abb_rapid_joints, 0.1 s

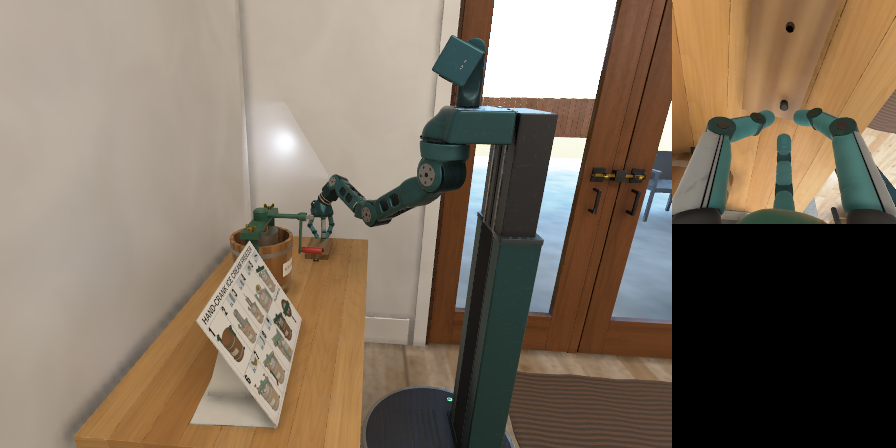R joints 55 49 58 25 -76 142, 457 -463 95, 0 0 -100, -96 28 0, 27, tips 0 -22 152, 19 11 153, -19 11 153. Torso joints 561. Base. Camera 294 1113 710, 6 -94 -33, -100 -7 1
MoveAbsJ [55.1,49.3,58.3,24.6,-76.1,141.9], vmax, fine, tool0;
g_MoveTo 27.4;
Set_thumb [0.0,-21.8,152.2];
Set_index [19.2,11.1,152.8];
Set_middle [-19.0,11.0,152.7];
Set_torso [561.4];
Set_base [0.0,0.0,0.0];

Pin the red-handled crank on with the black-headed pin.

MoveAbsJ [55.2,49.2,57.2,24.8,-74.9,141.3], vmax, fine, tool0;
g_MoveTo 27.8;
Set_index [19.2,11.6,151.9];
Set_middle [-19.4,11.0,152.3];
